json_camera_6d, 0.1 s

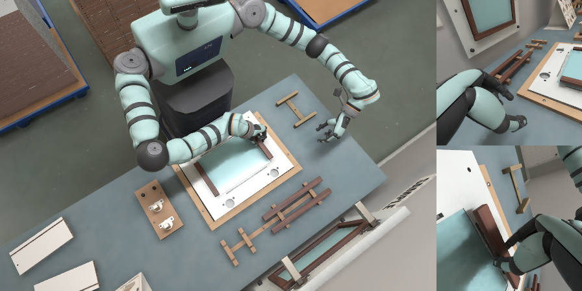R 162 -14 1052, 24 64 73, 83 -52 19, 8, tips 14 24 105, 13 52 105, 6 38 52. L 371 -40 993, -59 27 76, 2 -94 34, 18, tips 13 -18 104, 13 -61 105, 5 -37 62. Base. Camera 1027, 0 -34 -94
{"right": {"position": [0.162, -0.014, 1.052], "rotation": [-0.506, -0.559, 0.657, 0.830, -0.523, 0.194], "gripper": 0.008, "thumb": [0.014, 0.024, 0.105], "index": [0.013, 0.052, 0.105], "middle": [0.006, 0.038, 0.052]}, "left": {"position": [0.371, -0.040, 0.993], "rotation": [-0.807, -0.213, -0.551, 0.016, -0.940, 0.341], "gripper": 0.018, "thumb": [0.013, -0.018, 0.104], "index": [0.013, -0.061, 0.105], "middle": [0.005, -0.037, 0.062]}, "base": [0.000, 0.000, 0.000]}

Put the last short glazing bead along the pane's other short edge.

{"right": {"position": [0.162, -0.013, 1.053], "rotation": [-0.506, -0.559, 0.658, 0.830, -0.523, 0.194], "gripper": 0.000, "thumb": [0.015, 0.038, 0.101], "index": [0.015, 0.038, 0.100], "middle": [0.006, 0.038, 0.052]}, "left": {"position": [0.371, -0.040, 0.993], "rotation": [-0.807, -0.213, -0.550, 0.016, -0.940, 0.341], "gripper": 0.019, "thumb": [0.013, -0.018, 0.105], "index": [0.013, -0.061, 0.105], "middle": [0.005, -0.037, 0.063]}, "base": [0.000, 0.000, 0.000]}
